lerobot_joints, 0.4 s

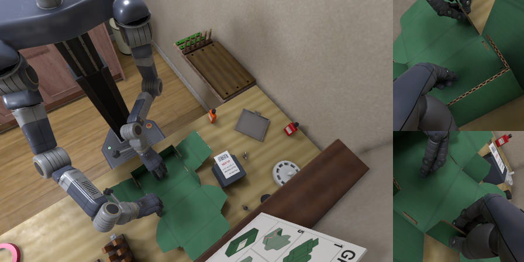R joints 16 49 -41 52 64 -73 -88, 604 -77 62, 26 1 -96, -6 100 0, 0, tips 15 40 125, 23 52 125, 4 52 125, -12 52 121, -28 50 110. L joints -10 9 -34 93 -25 -74 51, 445 4 14, 5 0 -100, -99 -8 -5, 96, tips 15 9 123, 21 -105 124, 5 -102 125, -12 -105 122, -28 -104 103. Torso joints 659. Base. Camera 715 -14 953, -30 30 -90, 58 81 7
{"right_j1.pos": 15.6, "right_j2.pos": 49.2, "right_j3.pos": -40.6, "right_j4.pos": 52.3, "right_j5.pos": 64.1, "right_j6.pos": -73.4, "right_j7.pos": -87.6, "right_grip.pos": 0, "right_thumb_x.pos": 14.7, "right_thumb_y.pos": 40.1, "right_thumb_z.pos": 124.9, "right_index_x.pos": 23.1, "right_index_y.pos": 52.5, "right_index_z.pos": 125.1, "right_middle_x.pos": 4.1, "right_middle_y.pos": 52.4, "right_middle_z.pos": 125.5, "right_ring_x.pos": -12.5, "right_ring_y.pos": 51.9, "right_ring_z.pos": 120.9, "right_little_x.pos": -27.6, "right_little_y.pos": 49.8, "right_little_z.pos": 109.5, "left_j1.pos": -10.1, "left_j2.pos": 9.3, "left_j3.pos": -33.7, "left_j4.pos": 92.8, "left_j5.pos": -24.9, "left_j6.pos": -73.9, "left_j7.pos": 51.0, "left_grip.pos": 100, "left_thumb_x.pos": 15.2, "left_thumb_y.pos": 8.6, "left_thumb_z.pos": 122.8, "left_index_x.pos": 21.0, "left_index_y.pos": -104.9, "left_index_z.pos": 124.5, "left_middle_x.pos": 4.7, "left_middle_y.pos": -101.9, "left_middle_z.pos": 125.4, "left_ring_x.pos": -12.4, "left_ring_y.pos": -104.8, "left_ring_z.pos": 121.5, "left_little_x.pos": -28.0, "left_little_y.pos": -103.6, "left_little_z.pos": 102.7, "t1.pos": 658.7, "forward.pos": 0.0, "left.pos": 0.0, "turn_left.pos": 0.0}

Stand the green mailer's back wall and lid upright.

{"right_j1.pos": 25.9, "right_j2.pos": 34.6, "right_j3.pos": -45.0, "right_j4.pos": 73.7, "right_j5.pos": 56.8, "right_j6.pos": -63.3, "right_j7.pos": -92.8, "right_grip.pos": 0, "right_thumb_x.pos": 19.1, "right_thumb_y.pos": 72.4, "right_thumb_z.pos": 108.8, "right_index_x.pos": 20.0, "right_index_y.pos": 38.3, "right_index_z.pos": 118.3, "right_middle_x.pos": 4.7, "right_middle_y.pos": 43.4, "right_middle_z.pos": 120.9, "right_ring_x.pos": -11.8, "right_ring_y.pos": 47.8, "right_ring_z.pos": 119.7, "right_little_x.pos": -27.3, "right_little_y.pos": 50.6, "right_little_z.pos": 109.5, "left_j1.pos": -9.7, "left_j2.pos": 9.9, "left_j3.pos": -33.2, "left_j4.pos": 89.2, "left_j5.pos": -21.3, "left_j6.pos": -73.9, "left_j7.pos": 50.2, "left_grip.pos": 98, "left_thumb_x.pos": 15.5, "left_thumb_y.pos": 6.0, "left_thumb_z.pos": 124.1, "left_index_x.pos": 21.1, "left_index_y.pos": -105.1, "left_index_z.pos": 124.8, "left_middle_x.pos": 4.7, "left_middle_y.pos": -100.1, "left_middle_z.pos": 127.6, "left_ring_x.pos": -12.5, "left_ring_y.pos": -104.8, "left_ring_z.pos": 121.5, "left_little_x.pos": -28.3, "left_little_y.pos": -103.3, "left_little_z.pos": 103.5, "t1.pos": 657.6, "forward.pos": -0.2, "left.pos": 0.0, "turn_left.pos": 0.0}
